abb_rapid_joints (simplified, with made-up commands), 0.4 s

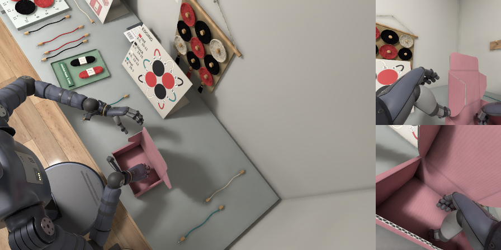R joints 13 27 -35 120 6 -83 42, 467 -143 817, 1 0 -100, 100 2 1, 61, tips 13 8 124, 21 84 125, 4 85 125, -13 85 122, -28 87 109. L joints 25 42 -48 109 20 -2 65, 535 38 972, 28 -85 -44, -77 8 -64, 80, tips 15 0 125, 21 -94 125, 4 -94 125, -13 -95 121, -28 -96 107. Torso joints 702. Camera 382 -348 2169, 31 21 -93, 85 -49 17
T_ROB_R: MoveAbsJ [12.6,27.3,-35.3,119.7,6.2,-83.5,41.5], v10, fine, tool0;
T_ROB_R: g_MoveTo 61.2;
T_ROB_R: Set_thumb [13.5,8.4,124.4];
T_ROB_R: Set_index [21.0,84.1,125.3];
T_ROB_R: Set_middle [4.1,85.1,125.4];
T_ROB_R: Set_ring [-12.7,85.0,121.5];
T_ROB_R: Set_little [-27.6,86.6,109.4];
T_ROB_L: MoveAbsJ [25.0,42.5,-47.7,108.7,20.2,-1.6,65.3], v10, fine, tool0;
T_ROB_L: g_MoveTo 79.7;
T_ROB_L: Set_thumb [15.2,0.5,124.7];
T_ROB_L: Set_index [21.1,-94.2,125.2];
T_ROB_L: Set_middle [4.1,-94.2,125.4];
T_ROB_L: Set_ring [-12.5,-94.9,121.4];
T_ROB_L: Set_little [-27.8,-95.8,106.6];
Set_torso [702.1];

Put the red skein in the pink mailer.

T_ROB_R: MoveAbsJ [17.2,27.3,-34.1,125.2,9.8,-93.0,42.0], v150, fine, tool0;
T_ROB_R: g_MoveTo 82.4;
T_ROB_R: Set_thumb [17.9,-1.0,125.4];
T_ROB_R: Set_index [21.0,94.1,125.3];
T_ROB_R: Set_middle [2.9,98.8,126.1];
T_ROB_R: Set_ring [-12.7,95.0,121.5];
T_ROB_R: Set_little [-28.2,95.7,106.3];
T_ROB_L: MoveAbsJ [5.7,41.8,-25.1,122.8,13.0,-28.7,72.5], v300, fine, tool0;
T_ROB_L: g_MoveTo 65.6;
T_ROB_L: Set_thumb [15.3,-7.2,124.8];
T_ROB_L: Set_index [21.1,-85.6,125.2];
T_ROB_L: Set_middle [4.1,-85.6,125.4];
T_ROB_L: Set_ring [-12.5,-86.2,121.4];
T_ROB_L: Set_little [-27.8,-87.8,109.6];
